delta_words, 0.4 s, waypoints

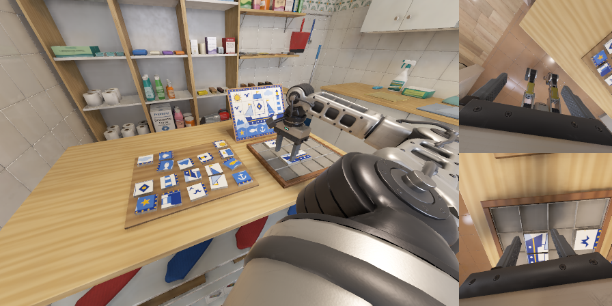R 208 333 467, 0 100 0, -51 0 86, 61. L -354 146 7, 0 100 0, 62 0 79, 110. Base. Head -52 36. Camera 392, 0 58 81, 100 0 0

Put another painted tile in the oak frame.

R left 110 up 10 near 40 ccw 31 L right 0 B500500500 E502500
